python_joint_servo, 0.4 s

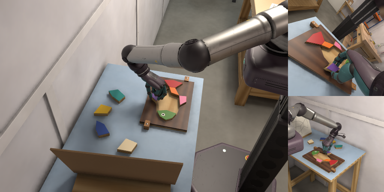R joints -44 100 -64 67 -106 -96 -35, 477 99 43, -2 12 -99, -98 -18 0, 23, tips 14 28 124, 23 66 125, 6 65 125, -10 43 56, -22 41 51. Torso joints 882. Base. Camera 204 923 909, 26 -66 -71, -92 -38 1
arm.servo_j([-0.767, 1.750, -1.119, 1.166, -1.851, -1.682, -0.612])
arm.gripper.move(0.023)
arm.move_thumb(0.014, 0.028, 0.124)
arm.move_index(0.023, 0.066, 0.125)
arm.move_middle(0.006, 0.065, 0.125)
arm.move_ring(-0.010, 0.043, 0.056)
arm.move_little(-0.022, 0.041, 0.051)
torso.move(0.882)
base.move(0.000, 0.000, 0.000)

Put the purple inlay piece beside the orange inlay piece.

arm.servo_j([-0.757, 1.767, -1.112, 1.141, -1.847, -1.673, -0.602])
arm.gripper.move(0.008)
arm.move_thumb(0.016, 0.042, 0.120)
arm.move_index(0.023, 0.059, 0.123)
arm.move_middle(0.005, 0.057, 0.122)
arm.move_little(-0.021, 0.041, 0.051)
